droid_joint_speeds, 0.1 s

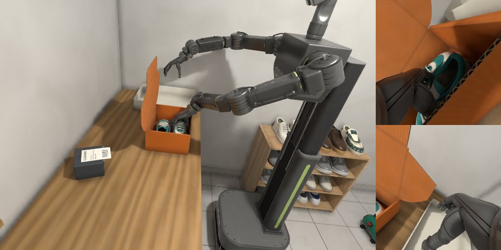R joints 79 56 -89 79 74 -43 35, 639 -325 257, 1 18 -98, 100 -4 0, 74, tips 13 -4 104, 18 82 106, 3 83 105, -10 83 103, -23 82 89. L joints 56 -6 -96 51 22 -65 76, 559 -63 53, 1 19 -98, -100 4 0, 58, tips 14 -2 104, 18 -71 105, 3 -73 105, -11 -74 102, -22 -68 92. Torso joints 859. Base. Camera 550 961 704, -3 -85 -52, -99 -4 11

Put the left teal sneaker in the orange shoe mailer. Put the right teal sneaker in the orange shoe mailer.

[0.00, 0.00, 0.00, 0.00, 0.00, 0.00, 0.00, 0.08, 0.000, 0.000, 0.000, 0.000, 0.000, 0.000, 0.000, 0.000, 0.000, 0.000, 0.000, 0.000, 0.000, 0.000, 0.000, 0.00, 0.00, 0.00, 0.00, 0.00, 0.00, 0.00, 0.24, 0.001, 0.034, -0.001, 0.001, -0.030, 0.002, -0.001, -0.024, 0.002, -0.001, -0.026, 0.000, -0.005, -0.029, -0.003, 0.000, 0.000, 0.000, 0.00]
